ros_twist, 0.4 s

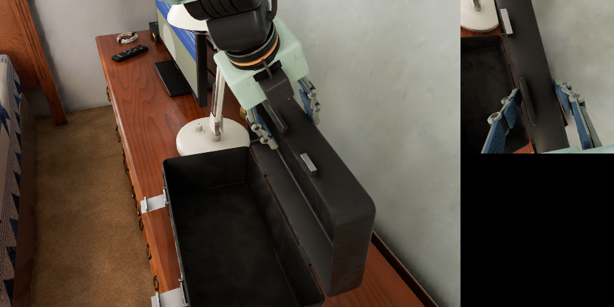R 562 519 1090, 49 18 -85, 87 -10 48, 63. Camera 297 124 1421, 29 71 -64, 93 -37 2

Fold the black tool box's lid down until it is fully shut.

twist: {linear: {x: -0.163, y: 0.021, z: -0.024}, angular: {x: -0.10, y: -0.16, z: -0.05}}
gripper: {position: 0.104}
